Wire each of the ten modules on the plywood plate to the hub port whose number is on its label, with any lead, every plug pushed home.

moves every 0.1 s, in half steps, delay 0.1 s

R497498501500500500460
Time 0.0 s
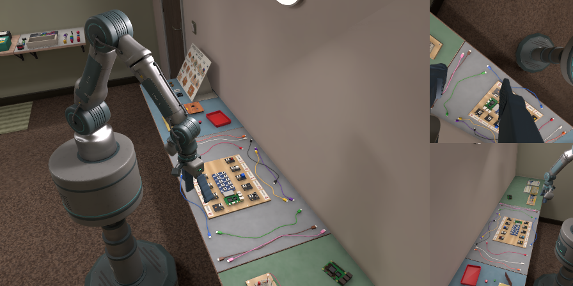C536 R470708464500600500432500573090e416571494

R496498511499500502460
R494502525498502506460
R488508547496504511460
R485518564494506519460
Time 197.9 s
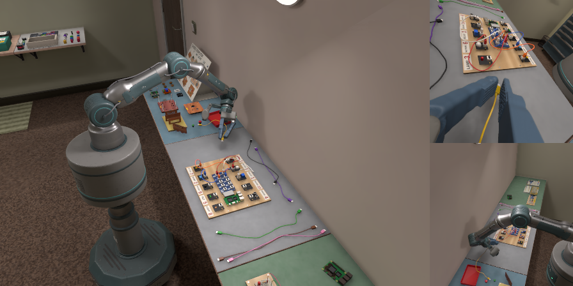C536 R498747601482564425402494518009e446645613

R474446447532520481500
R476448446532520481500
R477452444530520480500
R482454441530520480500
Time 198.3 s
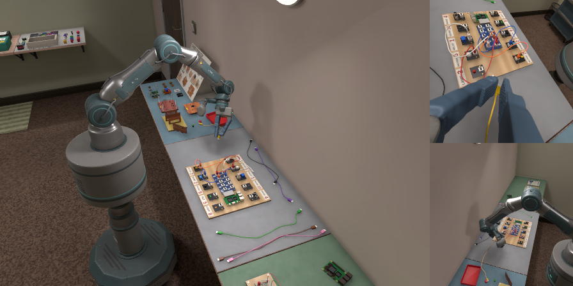C536 R493737591484581444405502530009e439621599

R487458439530520480500
R492462436530520479500
R494466435530520479500
R500472432530520479500
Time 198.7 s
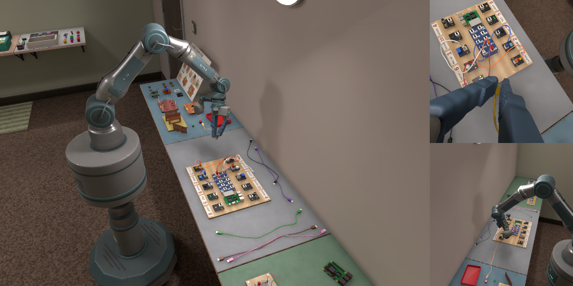C536 R491729579490593464410508544009e429605584

R504478432528520480500
R507486430528520480500
R511490430528520480500
R515498429530518479500
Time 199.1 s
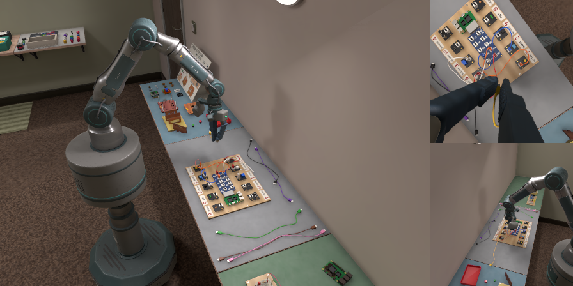C536 R492725565500599484419509558009e422597570

R519508430530518479500
R521518431530520479500
R523530432529520478500
R524546436529520478500
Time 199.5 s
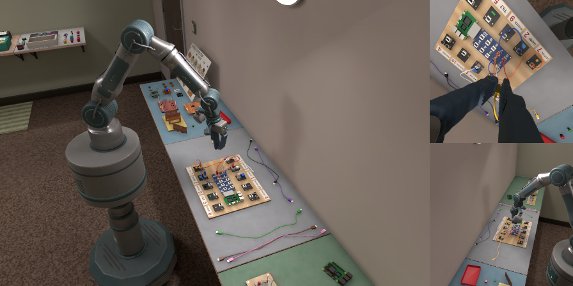C536 R496726551513599505428506570009e420596558

R522562442529518478500
R518574453525516481500
R514578465520514484500
R508572482515510488500
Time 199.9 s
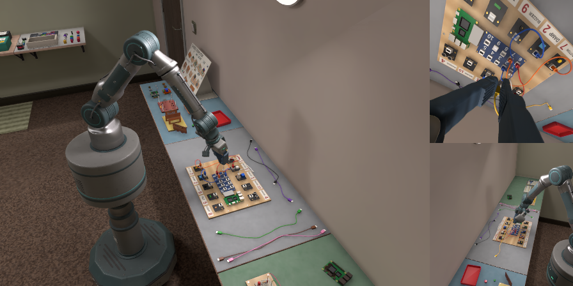C536 R501738539528594521438501579009e426604544

R503560491511508491500
R501540498506506494500
R500526500
R499510502501500498500
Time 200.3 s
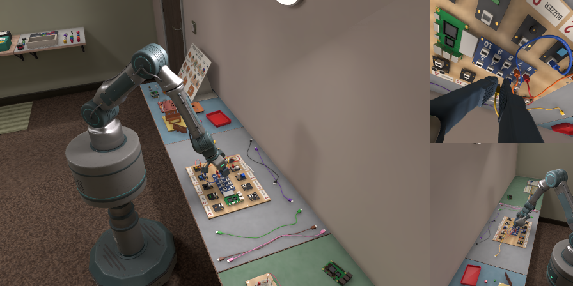C536 R503751536535590527443497582009e433613537

R497502501
hold
hold
hold
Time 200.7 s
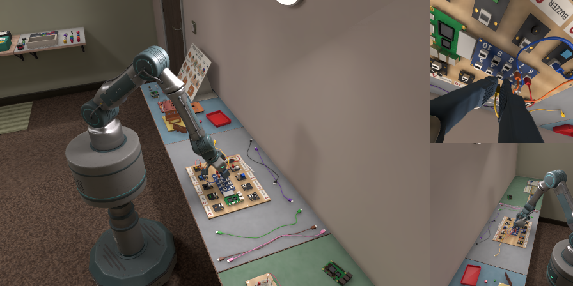C536 R503753536536589527443498582009e434614537

R497498501
R497498503
hold
hold
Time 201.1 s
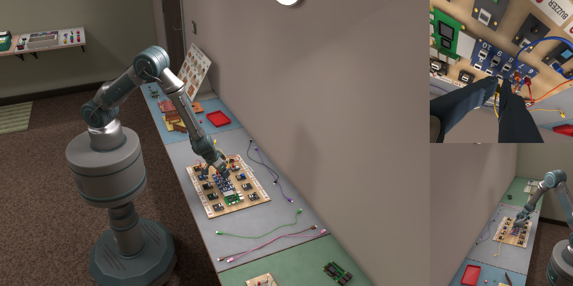C536 R503753536536589527443498582009e434614537

hold
hold
R496508499503504499500
R496516499503506499500
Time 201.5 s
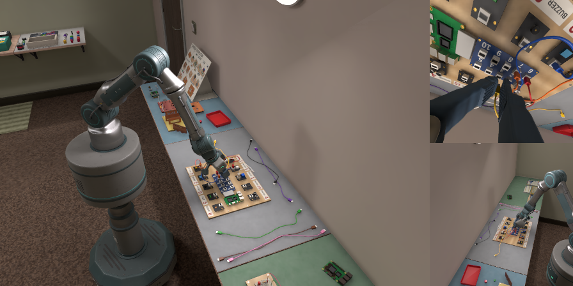C536 R503753536536589527443498582009e434614537

R496520499
R498514499
R498512499
R498508499
